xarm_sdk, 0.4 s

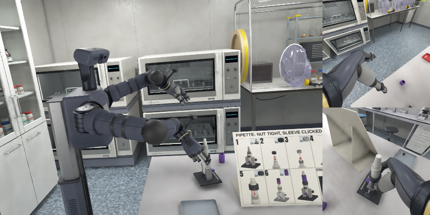R 579 -203 1016, 49 12 -86, 22 -97 0, 25, tips 15 25 124, 22 66 125, 6 66 125, -10 43 56, -22 42 51. L 546 70 1243, 49 -22 -84, -42 -91 0, 96, tips 15 12 123, 21 -106 124, 4 -106 125, -13 -107 122, -28 -104 102. Base. Camera 326 -1211 1554, 6 97 -25, 99 -9 -8
right.set_servo_cartesian([579.4, -202.5, 1016.1, -179.7, -30.3, 12.8])
right.set_gripper_position(225)
right.move_thumb(14.8, 25.2, 124.1)
right.move_index(22.4, 65.5, 125.2)
right.move_middle(6.0, 65.8, 125.2)
right.move_ring(-10.0, 42.9, 55.6)
right.move_little(-21.8, 41.6, 51.1)
left.set_servo_cartesian([546.0, 70.4, 1243.0, -179.8, -32.8, -24.9])
left.set_gripper_position(850)
left.move_thumb(15.0, 12.0, 123.1)
left.move_index(21.1, -105.7, 124.2)
left.move_middle(4.0, -106.2, 125.3)
left.move_ring(-12.5, -106.9, 121.6)
left.move_little(-28.1, -104.4, 102.2)
base.move(0.0, 0.0, 0.0)

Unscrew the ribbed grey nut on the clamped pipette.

right.set_servo_cartesian([568.7, -207.9, 1020.6, -179.5, -30.1, -5.1])
right.set_gripper_position(95)
right.move_thumb(18.8, 61.2, 109.1)
right.move_index(20.6, 46.7, 118.2)
right.move_middle(5.7, 48.4, 117.6)
right.move_ring(-10.1, 43.2, 55.4)
right.move_little(-21.1, 40.8, 52.0)
left.set_servo_cartesian([544.0, 71.3, 1244.0, -179.8, -32.9, -24.9])
left.move_thumb(15.0, 11.9, 123.1)
left.move_index(21.1, -105.6, 124.2)
base.move(0.1, 0.0, 0.0)
